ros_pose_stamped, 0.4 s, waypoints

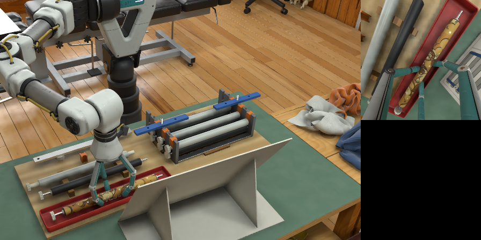R 641 -338 35, 0 0 -100, 100 0 0, 47, tips 0 -8 199, 34 22 199, -34 21 200. Base. Camera 1524 -677 958, -69 44 -58, 51 86 4
pose: {position: {x: 0.6409, y: -0.3380, z: 0.0349}, orientation: {x: -0.708, y: -0.706, z: 0.001, w: 0.002}}
gripper: {position: 0.0466}
thumb: {thumb_x: 0.0000, thumb_y: -0.0085, thumb_z: 0.1994}
index: {index_x: 0.0341, index_y: 0.0215, index_z: 0.1992}
middle: {middle_x: -0.0342, middle_y: 0.0215, middle_z: 0.1996}
base: {forward: 0.0000, left: 0.0000, turn_left: 0.000}

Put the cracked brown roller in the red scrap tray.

pose: {position: {x: 0.6413, y: -0.3378, z: 0.0303}, orientation: {x: -0.708, y: -0.706, z: 0.000, w: 0.001}}
gripper: {position: 0.0319}
thumb: {thumb_x: 0.0000, thumb_y: -0.0002, thumb_z: 0.1932}
index: {index_x: 0.0374, index_y: 0.0137, index_z: 0.1975}
middle: {middle_x: -0.0371, middle_y: 0.0133, middle_z: 0.1976}
